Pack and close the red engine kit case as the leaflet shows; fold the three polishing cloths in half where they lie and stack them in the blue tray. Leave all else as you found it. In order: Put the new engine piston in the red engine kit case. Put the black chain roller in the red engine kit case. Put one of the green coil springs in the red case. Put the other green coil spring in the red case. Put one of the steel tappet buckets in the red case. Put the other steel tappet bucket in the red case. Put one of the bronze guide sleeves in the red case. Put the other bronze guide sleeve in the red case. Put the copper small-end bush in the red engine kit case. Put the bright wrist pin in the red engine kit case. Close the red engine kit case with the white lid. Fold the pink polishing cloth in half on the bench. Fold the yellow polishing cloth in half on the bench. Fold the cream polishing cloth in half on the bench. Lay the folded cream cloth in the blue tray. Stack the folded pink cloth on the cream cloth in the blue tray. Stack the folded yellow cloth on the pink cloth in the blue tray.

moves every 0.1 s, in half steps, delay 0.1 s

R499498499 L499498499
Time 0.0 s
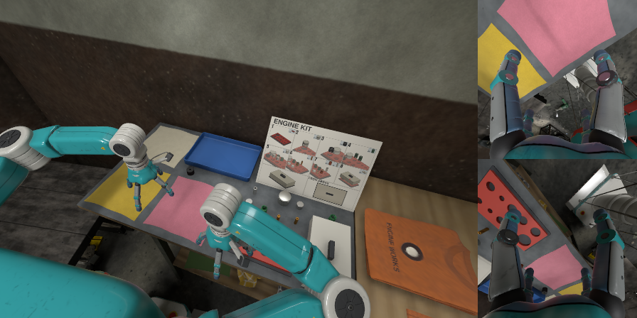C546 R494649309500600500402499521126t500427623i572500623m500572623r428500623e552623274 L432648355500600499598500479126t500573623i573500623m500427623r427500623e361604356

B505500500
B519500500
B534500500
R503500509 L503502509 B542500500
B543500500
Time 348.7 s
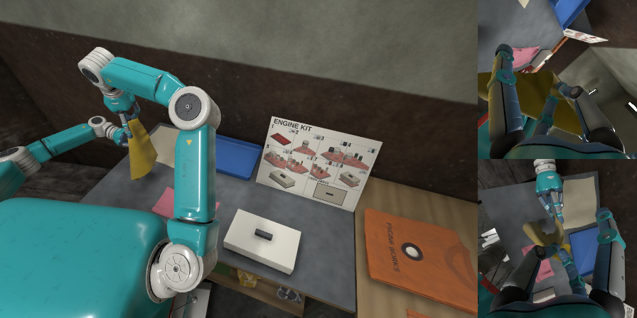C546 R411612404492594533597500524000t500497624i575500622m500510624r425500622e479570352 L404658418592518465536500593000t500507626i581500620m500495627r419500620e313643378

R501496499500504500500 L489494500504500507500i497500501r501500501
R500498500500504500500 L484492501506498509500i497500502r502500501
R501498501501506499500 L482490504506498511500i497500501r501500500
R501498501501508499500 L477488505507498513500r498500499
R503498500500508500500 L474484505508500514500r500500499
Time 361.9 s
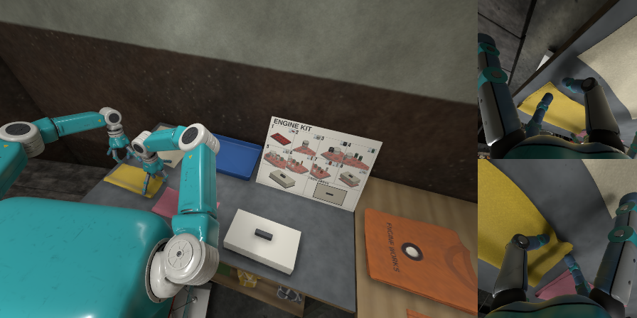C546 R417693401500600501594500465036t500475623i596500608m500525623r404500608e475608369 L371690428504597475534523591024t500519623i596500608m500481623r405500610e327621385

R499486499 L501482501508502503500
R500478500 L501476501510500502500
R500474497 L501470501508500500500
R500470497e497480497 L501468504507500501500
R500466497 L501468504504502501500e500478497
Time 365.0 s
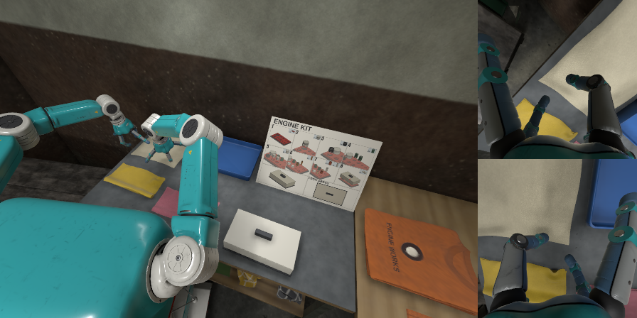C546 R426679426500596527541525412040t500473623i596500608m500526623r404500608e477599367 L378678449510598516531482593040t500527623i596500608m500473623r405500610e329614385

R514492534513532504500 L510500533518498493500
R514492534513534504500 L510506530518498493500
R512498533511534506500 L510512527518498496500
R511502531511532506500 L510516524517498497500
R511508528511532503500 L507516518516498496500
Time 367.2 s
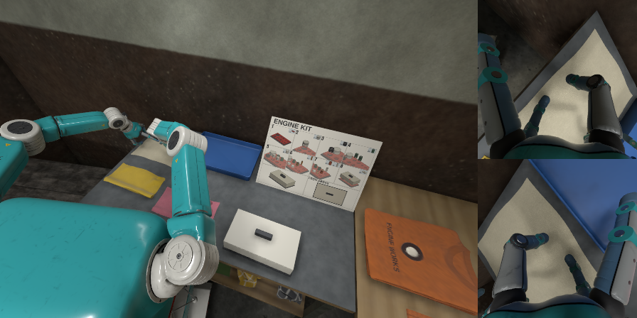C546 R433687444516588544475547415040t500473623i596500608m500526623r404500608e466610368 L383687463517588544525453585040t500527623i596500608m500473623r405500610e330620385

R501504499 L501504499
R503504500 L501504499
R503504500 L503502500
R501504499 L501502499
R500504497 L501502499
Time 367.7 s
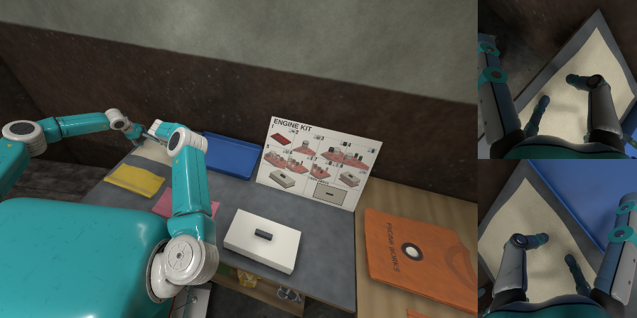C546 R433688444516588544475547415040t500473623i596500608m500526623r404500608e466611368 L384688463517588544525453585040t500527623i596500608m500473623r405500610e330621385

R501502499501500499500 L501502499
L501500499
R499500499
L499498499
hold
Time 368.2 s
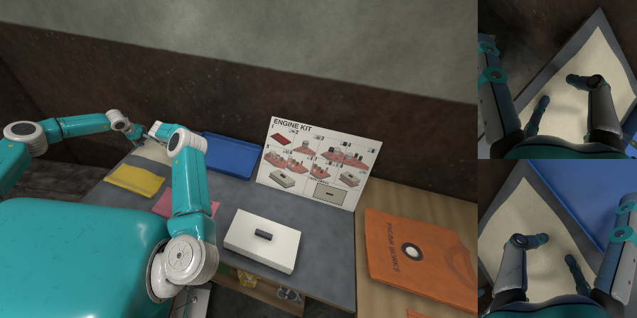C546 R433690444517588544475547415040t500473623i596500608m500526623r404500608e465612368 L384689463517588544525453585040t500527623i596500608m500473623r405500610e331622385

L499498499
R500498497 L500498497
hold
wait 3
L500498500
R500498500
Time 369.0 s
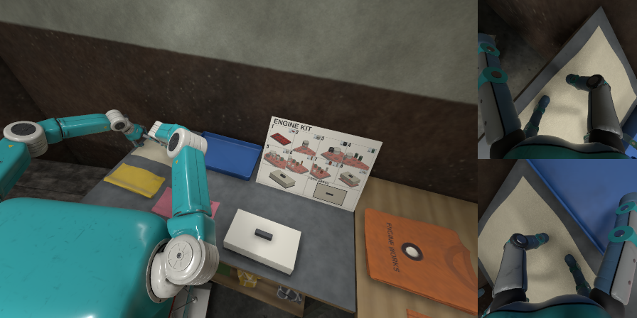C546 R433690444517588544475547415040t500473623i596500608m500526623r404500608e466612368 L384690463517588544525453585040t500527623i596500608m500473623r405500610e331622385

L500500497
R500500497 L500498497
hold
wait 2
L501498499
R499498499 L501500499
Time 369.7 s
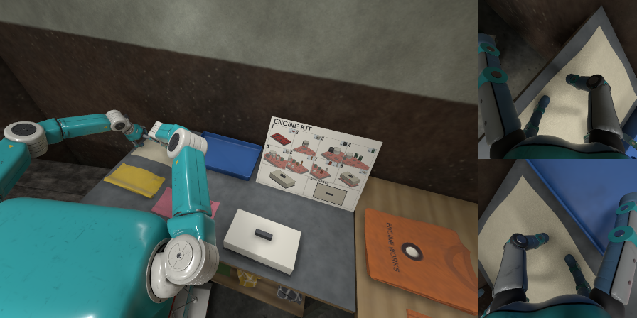C546 R433690444517588544475547415040t500473623i596500608m500526623r404500608e466612368 L384690463517588544525453585040t500527623i596500608m500473623r405500610e331622386

hold
hold
L499498499
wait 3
L499496499
R501496501 L500496500
R503496503 L503496503
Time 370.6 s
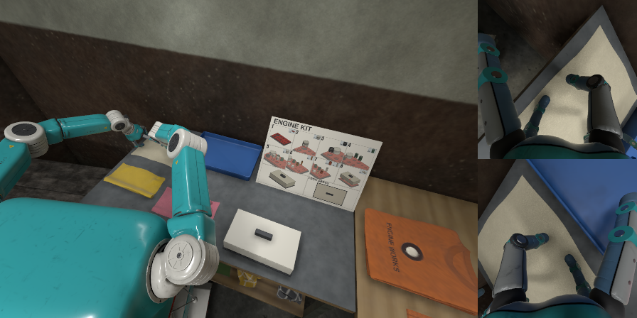C546 R433690444517588544475547415040t500473623i596500608m500526623r404500608e465612368 L383690463517588544525453585040t500527623i596500608m500473623r405500610e331623386

R503496506 L504496507
R504496507 L504496507
R503498509 L503496509
R504498510 L504498510
R507498510 L504498510
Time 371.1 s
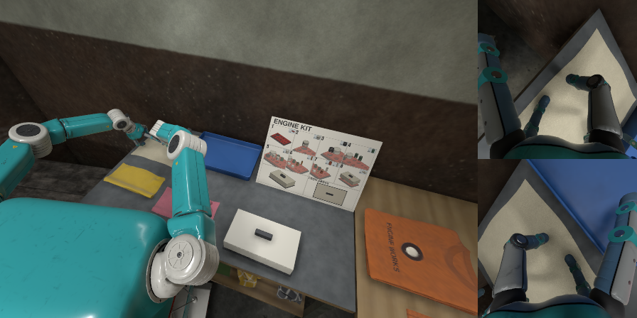C546 R434690447517588544475547415040t500473623i596500608m500526623r404500608e465615369 L385690466517588544525453585040t500527623i596500608m500473623r405500610e334624386

R507496510 L504496510
R504496510 L506496511
R504496510 L506496511
R504496510 L504498510
R504496510 L504496510
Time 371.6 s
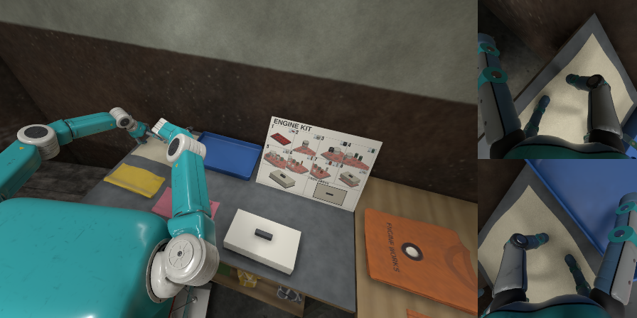C546 R436690450517588544475547415040t500473623i596500608m500526623r404500608e464618369 L386690469517588544525453585040t500527623i596500608m500473623r405500610e339626386

R504498510 L503496509
R504498507 L504496507
R503498506 L503496506
L503496503
R500496500
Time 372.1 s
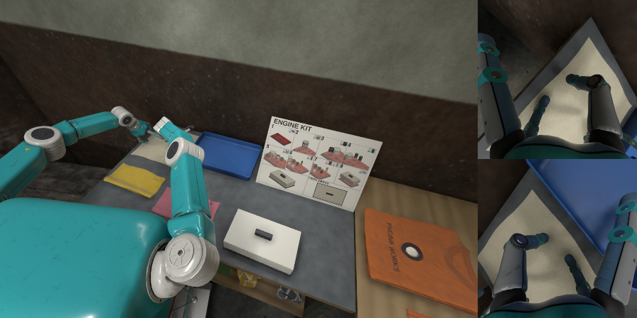C546 R436690452517588544475547415040t500473623i596500608m500526623r404500608e462621368 L387690471517588544525453585040t500527623i596500608m500473623r405500610e343627386

hold
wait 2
R500494497499500501500t500505500m500495500 L499494499t500495500m500505500r498500498
R500492497 L497492497499500501500
R499486496496500501500 L497488494496500501500t500499500m500501500
R497482491493500501500t500503499i499500501m500495498r501500501 L500482492494500503500t500496499i498500501m500507498r499500499
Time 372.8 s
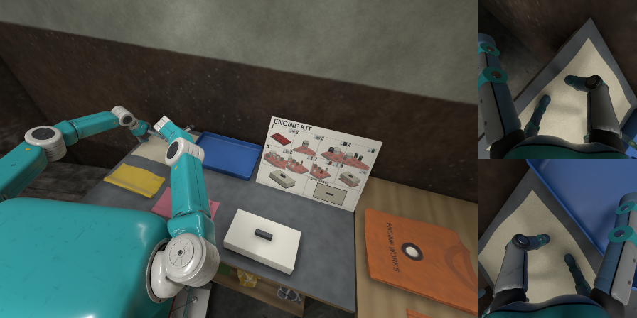C546 R436690452516589543475546415032t500477623i596500608m500523623r404500608e462621368 L387690471517589543525454585032t500523623i596500608m500477623r406500610e343627386

R496476487491500503500t500499500i500500501m500499500r500500501 L497476489491500503500t500499500i499500500m500501500r498500498
R495472483489500506500t500503499i499500501m500495498r501500501 L495472483489500506500t500495499i499500501m500506498r499500499
R489474472484500507500t500506498i496500504m500491497r505500504 L490474473484498507500t500493497i498500502m500510496r501500500
R486480463482500507500t500508497i494500505m500489495r506500505 L486480463482500507500t500501501i501500500m500499501r497500497
R482484456482500507500t500498501i502500498m500504502r497500497 L484486455480500508500t500503501i501500499r497500497
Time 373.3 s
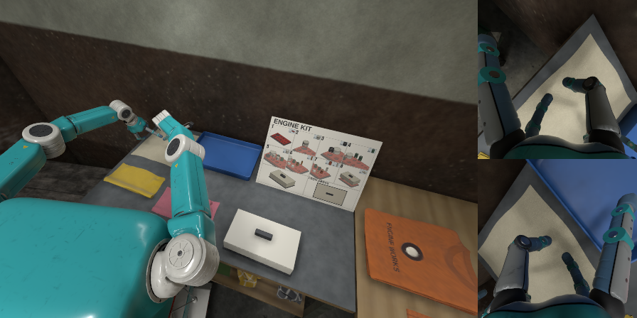C546 R434684447513594533473535410020t500482621i594500611m500516621r408500612e464616368 L385684466512594533527465590020t500517621i595500610m500484621r408500612e342622386

R479488453480500508500r493500494 L484486452480500508500
R481490452480500508500 L484488449479500507500
R479492450480498508500m500504501 L482492447479500507500i503500498m500499500
R479496450477498508500r498500498 L482498450480500508500i503500497
R481502452477500508500 L484502452480500508500
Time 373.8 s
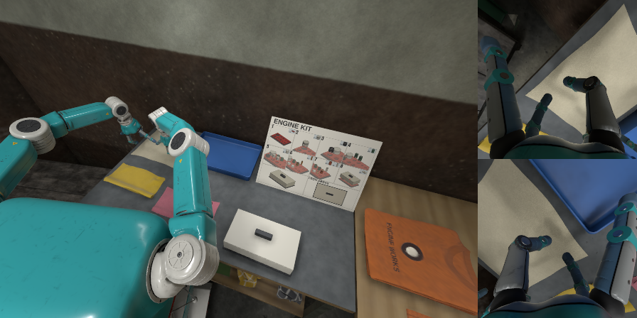C546 R429682434506599515472516405029t500479623i596500608m500521623r403500608e468612369 L380682453506599515529484594029t500521623i595500610m500479623r408500612e336618386

R485510456480500508500 L485508456479500507500i501500499
R486514463482500507500 L486514463482500507500
R492520474 L492520474487500504500
R495522486496500501500 L496524484
R499520493 L497520491
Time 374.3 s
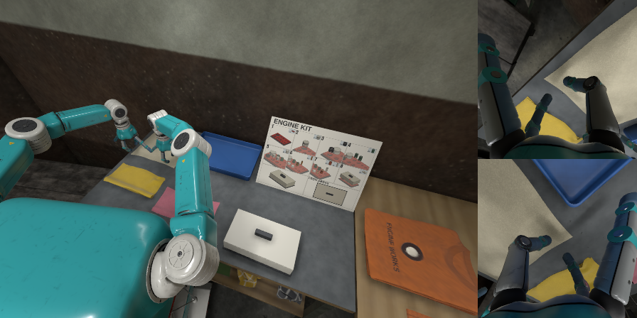C546 R425687425500600500471500404029t500479623i596500608m500521623r403500608e469614369 L377686443500600500529500596029t500521623i596500608m500479623r408500612e335620386

R499514496 L497512497
R500506497 L499506499
R500502497 L500502497
R500500497 L500500497
hold
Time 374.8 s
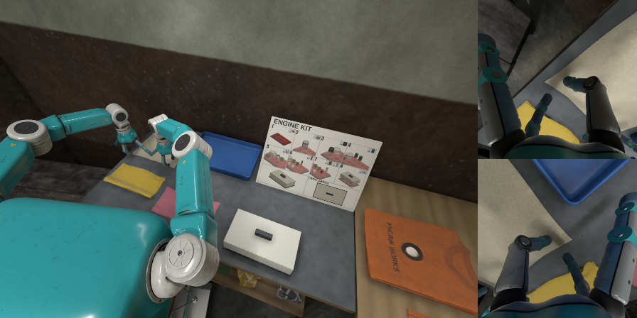C546 R425690424500600500471500404029t500479623i596500608m500521623r403500608e469616369 L377690443500600500529500596029t500521623i596500608m500479623r408500612e334621386

hold
hold
R501498499 L500498500
R501500499 L500500500
R503502500 L500502500
R503504500 L500504500
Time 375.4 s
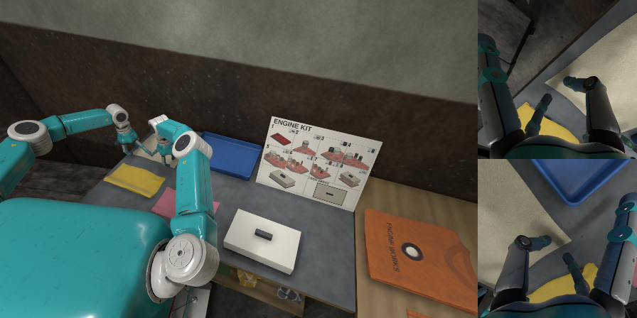C546 R426690424500600500471500404029t500479623i596500608m500521623r403500608e469616369 L376690443500600500529500596029t500521623i596500608m500479623r408500612e335621386

R503506500 L500504500
R503504500 L500504500
R501504499 L500504500
R501504499 L500502500
L501502499
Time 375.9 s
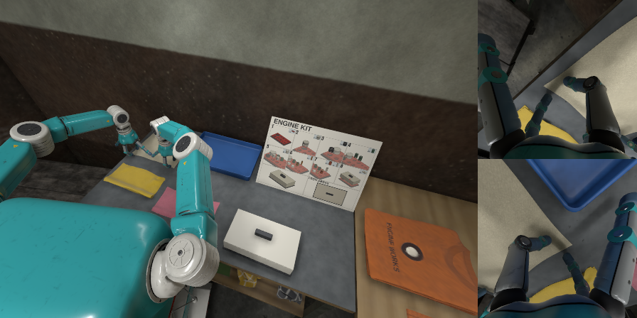C546 R426693424500600500471500404029t500479623i596500608m500521623r403500608e469618369 L376692443500600500529500596029t500521623i596500608m500479623r408500612e335623386

R499500499
R499500499 L500500497
hold
L499498499
R500500497 L500498500
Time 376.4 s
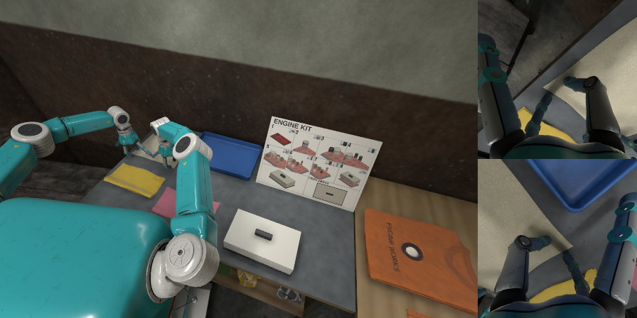C546 R426693425500600500471500404029t500479623i596500608m500521623r403500608e469618369 L377693443500600500529500596029t500521623i596500608m500479623r408500612e335623386

hold
L500498497
hold
Lt500500501
hold
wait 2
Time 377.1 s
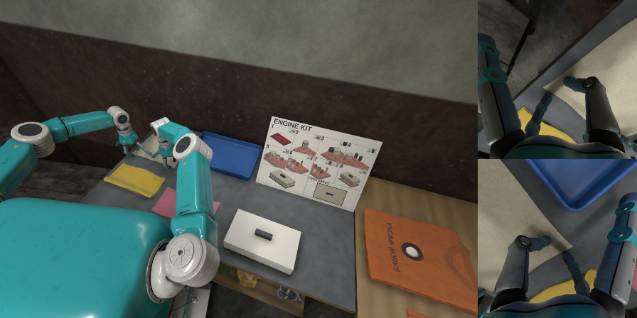C546 R426693424500600500471500404029t500479623i596500608m500521623r403500608e469618369 L377693443500600500529500596029t500521624i596500608m500479623r408500612e335623386

R501498501503500500500t500504500m500496500 L501498501503500500500t500495500m500504500
R501498504504500499500 L503498503504500499500t500494500m500505500
R503498506t500504500m500495500 L501498504504500499500t500494500m500505500
R501498504t500504500m500495500 L501498504t500494500m500505500
R501498504t500504500m500495500 L501498504t500494499m500505500
R501498504t500504500m500495500 L503498506t500494499m500505500
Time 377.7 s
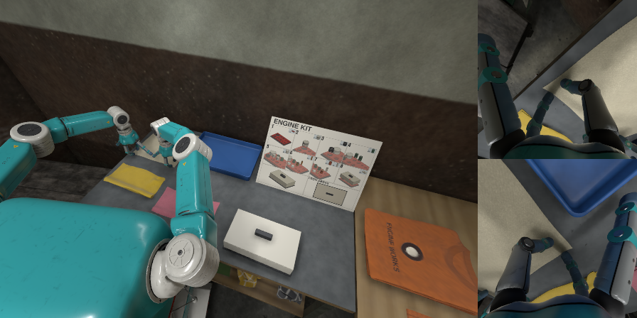C546 R427694426501600502471502404018t500485623i596500608m500516623r403500608e468619369 L377693445501600503529497596015t500513624i596500608m500485623r408500612e336623386

R503498506t500504500m500495500 L503498506t500494500m500506500
R503498506t500504500m500495500 L501498507t500495500m500506500
R501498507t500504500m500494500 L501498507t500495500m500506500
R500498506t500504500m500494499 Lt500494499m500507499
R500498503t500504500m500494499 L500500503t500494499m500508498
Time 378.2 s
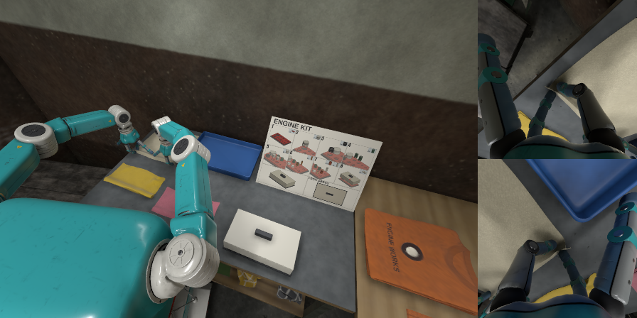C546 R427693428501600502471502404007t500490623i596500608m500510624r403500608e467620369 L378693447501600503529497596005t500507624i596500608m500488625r408500612e338624386

Rt500505500m500494499 Lt500493499m500504498
Rt500505500m500495500 Lt500495497m500509496
Rt500505500m500493502 Lt500491495i496500503m500516492r498500498
Rt500501499m500492501 Lt500487491i495500504m500523487r501500501
Rt500507497m500491496r501500501 Li495500504m500522487r504500503
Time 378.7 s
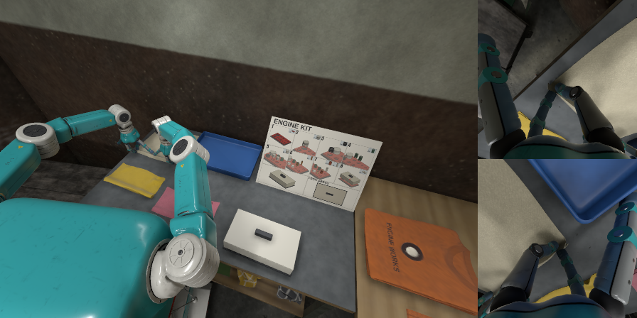C546 R427693428501600502471502404001t500492626i596500608m500506626r403500608e466620369 L378693447501600503529497596000t500504624i595500610m500490624r408500612e339624386

R501504499t500514493i496500503m500486490r504500503 Li495500504r504500503
Rt500518490i495500504m500480485r505500504 Li495500504r504500503
Rt500517491i495500504m500478485r505500504 Li495500504r505500503
Ri495500504r505500504 Li494500504
Rt500515491i495500504r505500504 Li494500504
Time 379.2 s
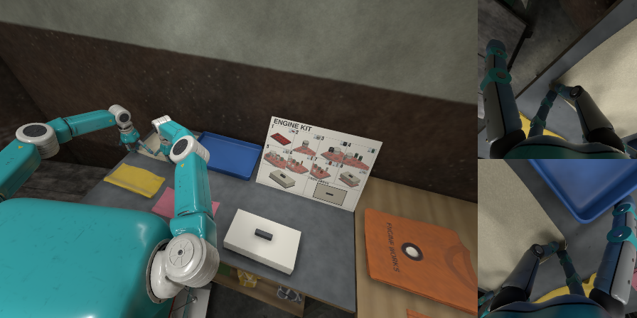C546 R427693428500600502471502404000t500494624i592500612m500507626r408500612e467620369 L378693447501600503529497596000t500504623i588500615m500491624r414500617e339624386

Ri495500504r505500504 Li494500504r504500502
Ri494500504r506500504 Li494500503r505500503
R500502497i494500504r506500504 L500498497r505500503
R500498497i494500503r506500504 L500496497r504500502
R499494496i494500503r506500503 L499492499i496500502
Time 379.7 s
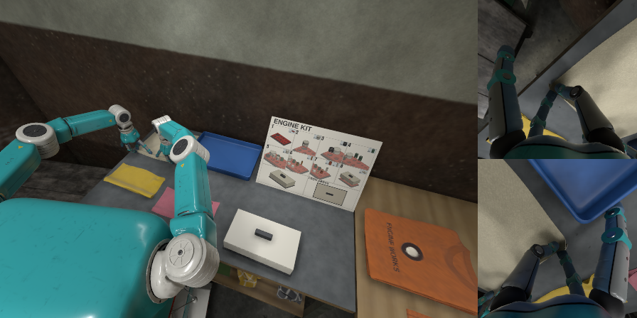C546 R427693428501600502471502404000t500494624i584500618m500507626r416500618e467620369 L378693447501600503529497596000t500504623i579500620m500491624r420500620e338624386

R499488496i494500503 L499486499499500501500
R499478496499500501500i494500503 L499478496r502500501
R499472496r504500502 L500472494497500500500r502500501
R499466496r504500502 L497466494
R497460494 L497462494499500501500
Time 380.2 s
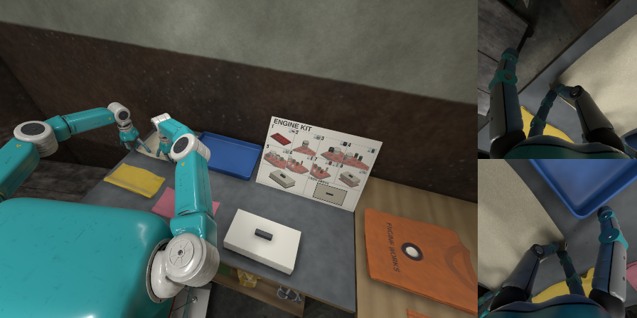C546 R427689428500600501471501404000t500494624i576500621m500507626r422500621e468617369 L377688446501600501529499596000t500504623i576500622m500491624r423500621e338621386

R497454491 L499456493r501500500
R496452490 L499452490
R496450490501500499500e503460494 L496452490501500499500r501500500
R497452489 L496450490503500497500
R497450489501500499500 L496450490
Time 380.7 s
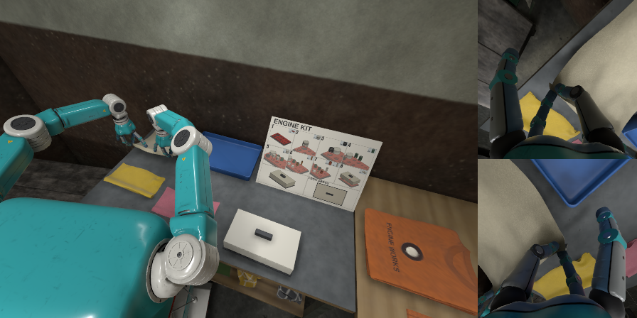C546 R426677426501600502471502404000t500494624i576500622m500507626r425500622e469607368 L377677445501600501529499596000t500504623i576500622m500491624r425500622e334614385

R497450489503500500500 L499450490503500500500
R497450491503500500500 L499452490503500500500
R496454490 L496452490
R496456490501500499500 L496458490501500499500
R497460491 L497462494
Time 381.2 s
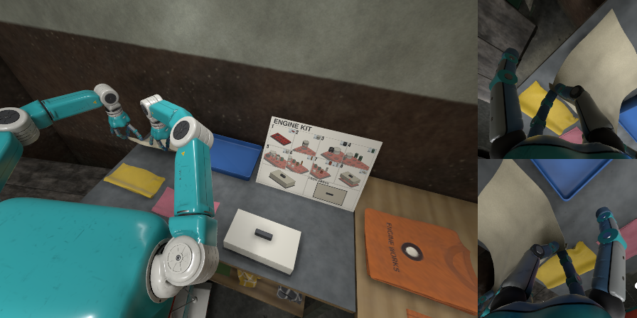C546 R425665424501600503471504404000t500494624i576500622m500507626r425500622e471599366 L376664443501600503529496596000t500504623i576500622m500491624r425500622e330607384

R499466493503500500500 L499466493
R500472494 L499472493
R499478496 L499480496501500499500
R499484496 L497484497
R499490496
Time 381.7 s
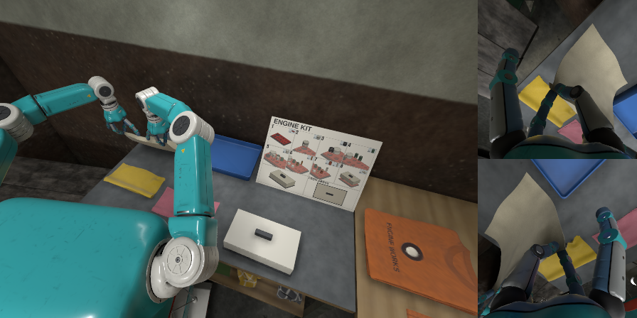C546 R425658423501600505471505404000t500494624i576500622m500507626r425500622e472595365 L376658442502600504529495596000t500504623i576500622m500491624r425500622e329604383

R500494497 L501492496
L501496496501500501500
R499496499 L500496497
hold
hold
